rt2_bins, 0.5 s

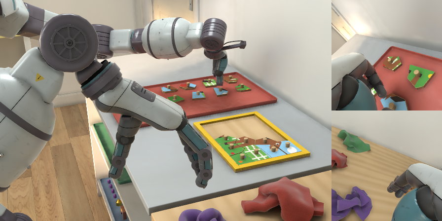R 682 -397 263, 0 0 -100, 100 0 0, 119, tips 21 -14 152, 30 130 154, 6 130 155. L 774 580 48, 0 2 -100, 1 -100 -2, 10, tips 24 -37 133, 26 -79 135, 9 -54 92. Base. Camera 787 -1026 654, -13 90 -41, 99 12 -4

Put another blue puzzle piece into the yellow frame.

0 128 128 128 128 128 128 0 128 128 128 128 128 128 128 128 128 128 135 126 128 128 135 234 128 128 128 128 128 128 128 128 128 128 128 128
